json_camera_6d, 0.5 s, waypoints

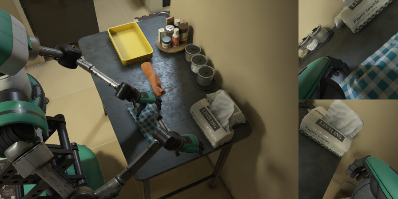R 146 204 1112, 3 62 79, 93 -31 20, 56, tips 15 12 124, 21 82 126, 4 82 125, -13 82 122, -28 85 109. L 2 55 1367, 5 60 80, -92 34 -19, 96, tips 15 15 122, 21 -98 126, 4 -97 126, -12 -98 122, -28 -96 106. Base. Camera 1127, -2 -61 -79
{"right": {"position": [0.146, 0.204, 1.112], "rotation": [-0.365, -0.724, 0.585, 0.930, -0.305, 0.203], "gripper": 0.056, "thumb": [0.015, 0.012, 0.124], "index": [0.021, 0.082, 0.126], "middle": [0.004, 0.082, 0.125], "ring": [-0.013, 0.082, 0.122], "little": [-0.028, 0.085, 0.109]}, "left": {"position": [0.002, 0.055, 1.367], "rotation": [0.388, 0.726, -0.568, -0.920, 0.342, -0.192], "gripper": 0.096, "thumb": [0.015, 0.015, 0.122], "index": [0.021, -0.098, 0.126], "middle": [0.004, -0.097, 0.126], "ring": [-0.012, -0.098, 0.122], "little": [-0.028, -0.096, 0.106]}, "base": [0.000, 0.000, 0.000]}

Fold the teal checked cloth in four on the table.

{"right": {"position": [0.146, 0.204, 1.112], "rotation": [-0.365, -0.724, 0.585, 0.930, -0.305, 0.203], "gripper": 0.055, "thumb": [0.015, 0.011, 0.124], "index": [0.021, 0.082, 0.126], "middle": [0.004, 0.082, 0.125], "ring": [-0.013, 0.083, 0.122], "little": [-0.028, 0.085, 0.109]}, "left": {"position": [0.009, 0.052, 1.368], "rotation": [0.388, 0.726, -0.568, -0.920, 0.343, -0.190], "gripper": 0.084, "thumb": [0.015, 0.001, 0.125], "index": [0.021, -0.097, 0.126], "middle": [0.004, -0.098, 0.126], "ring": [-0.012, -0.098, 0.122], "little": [-0.028, -0.097, 0.107]}, "base": [0.000, 0.000, 0.000]}
